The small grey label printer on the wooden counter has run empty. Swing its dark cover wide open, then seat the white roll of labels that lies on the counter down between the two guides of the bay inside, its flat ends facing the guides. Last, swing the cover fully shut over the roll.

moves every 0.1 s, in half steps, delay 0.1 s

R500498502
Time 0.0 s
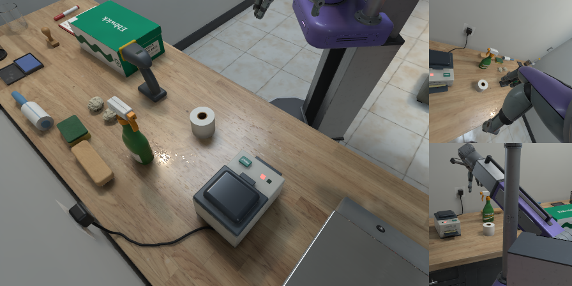C555 R532569378500600500400500495093t515490622i521603619m504605623r487605619l472601598e567531404

R500510492500494500500
R499526474498486502500
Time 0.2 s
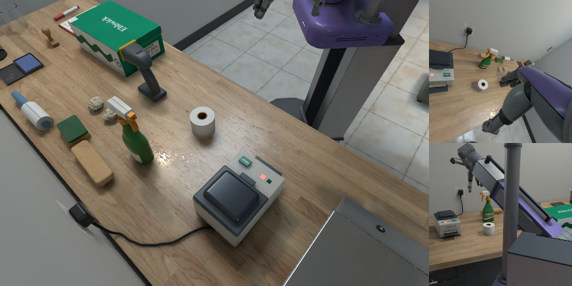C555 R532569378500600500400500495093t515490622i521603619m504605623r487605619l472601598e567531404

R500550452498476504500
R501568434498466506500
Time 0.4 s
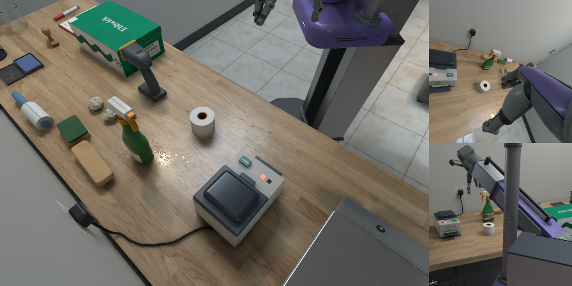C555 R532571376500600500400500492093t515490622i521603619m504605623r487605619l472601598e567533404

R501578424496460508500
R502582420496458508500
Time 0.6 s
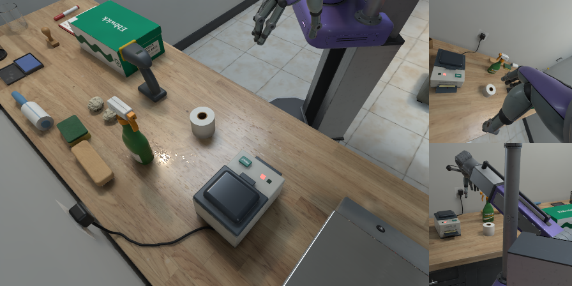C555 R532579368497600499402497478093t515490622i521603619m504605623r487605619l472602598e567539401

R502582420494460506500
R502582418494458506500
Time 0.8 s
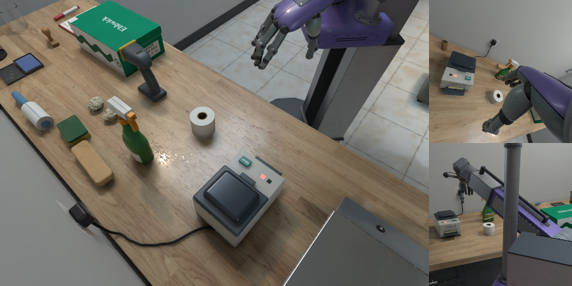C555 R532587360495600498406495465093t515490622i521603619m504605623r487605619l472602598e567546398

R502582418494458506500
R502582418494458508500
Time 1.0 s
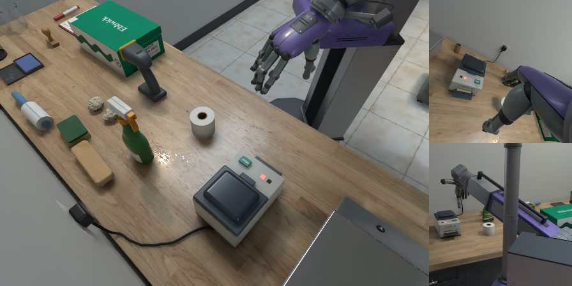C555 R532595352494600496412493453093t515490622i521603619m504605623r487605619l472602598e566553395

R502582420494460508500
R500582422496460506500
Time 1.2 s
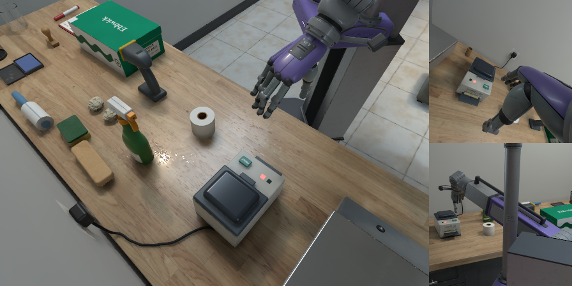C555 R532603344492599494419490442093t515490622i521603619m504605623r487605619l472602598e564560391

R499584434496468504500
R494588450496476504500
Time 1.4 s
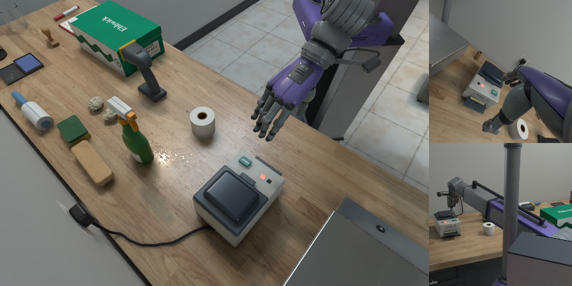C555 R532611336491599492428488432093t515490622i521603619m504605623r487605619l472602598e563567387

R493580472496488502500
R493566486
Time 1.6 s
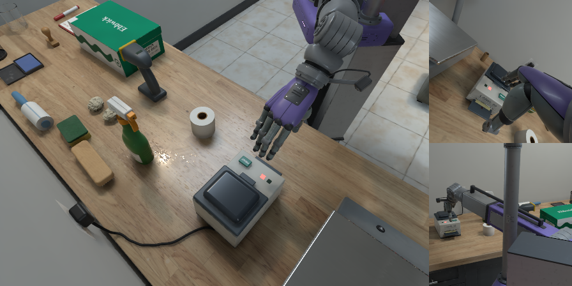C555 R532620332490599491433487427093t515490622i521603619m504605623r487605619l472602598e561575384

R494540496
hold
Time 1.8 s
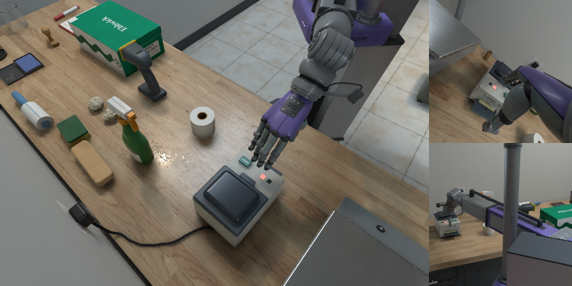C555 R531625331491599490433487427093t515490622i521603619m504605623r487605619l472602598e560581383

hold
hold
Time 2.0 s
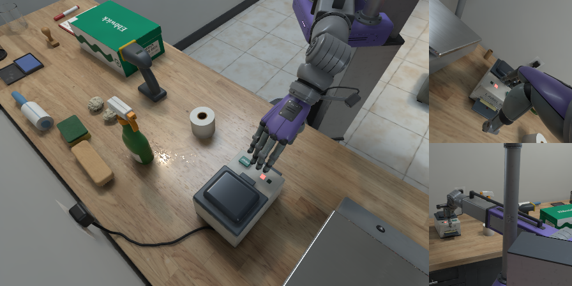C555 R531627330491599490433486427093t515490622i521603619m504605623r487605619l472602598e559583382

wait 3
R500496502
hold
hold
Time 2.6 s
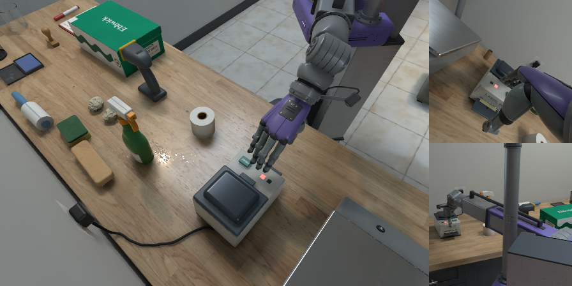C555 R531627330491599490433486427093t515490622i521603619m504605623r487605619l472602598e559583383

hold
R498508500
R498520498
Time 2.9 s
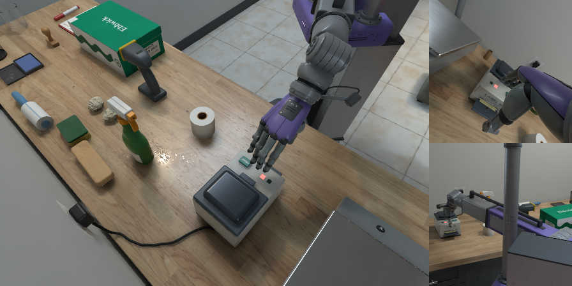C555 R531627330491599490433486427093t515490622i521603619m504605623r487605619l472602598e559583383

R496536496
R494542494
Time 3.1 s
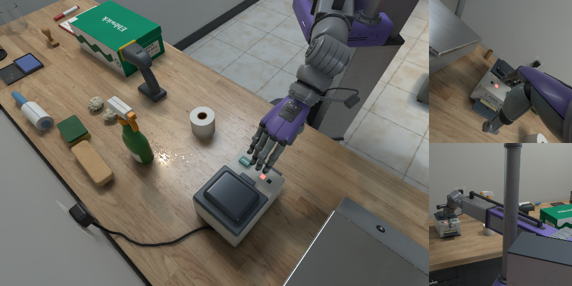C555 R531628330491599490433486427093t515490622i521603619m504605623r487605619l472602598e559584382

R492532492
R490516490
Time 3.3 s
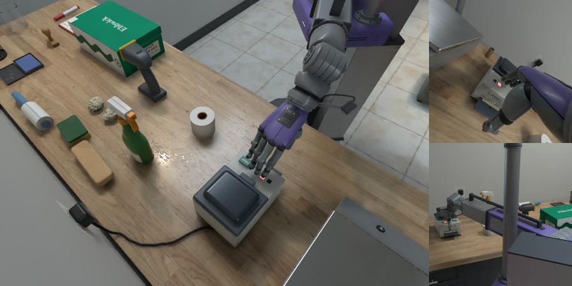C555 R530633329491599490433486427093t515490622i521603619m504605623r487605619l472602598e559588381

R490504490
R490500492
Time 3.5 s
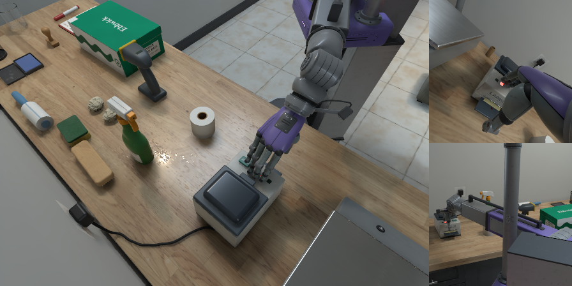C555 R530634328491599490433486427093t515490622i521603619m504605623r487605619l472602598e558589380

R492494494
R494486496
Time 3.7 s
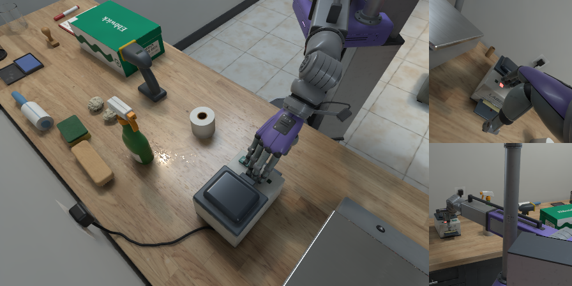C555 R529635327490599490433486427093t515490622i521603619m504605623r488605620l472602598e557589379

R494476496
R494462496m500504499r500504499
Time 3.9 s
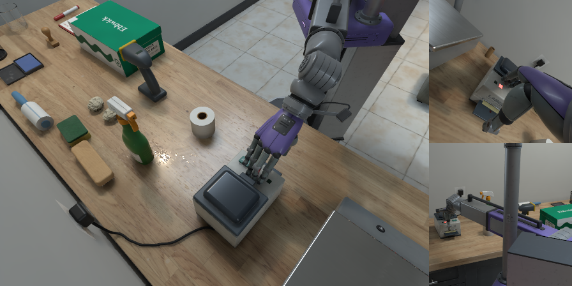C555 R528634327491599490433486427093t515490622i521603619m504602623r488602620l472602598e557589379

R492448494m500506499r500506498
R487436487m500507499
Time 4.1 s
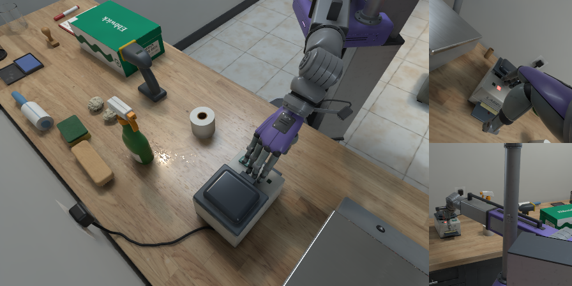C555 R528632326491599490433486427093t515490622i521603619m504601624r488601621l472602598e556586378

R479430479m500508499
R471428471m500509498
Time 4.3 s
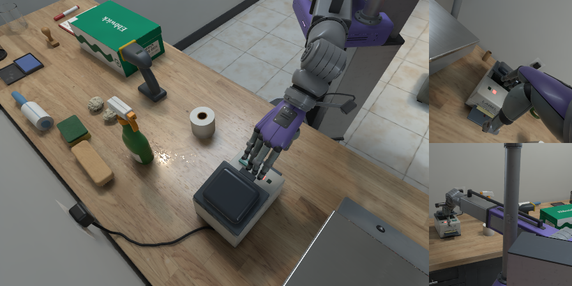C555 R527627326491599490433486427093t515490622i521603619m504601624r488601621l472602598e556582377

R464434462500498500500m500510498r499510496
R460440458m500508498r499505498
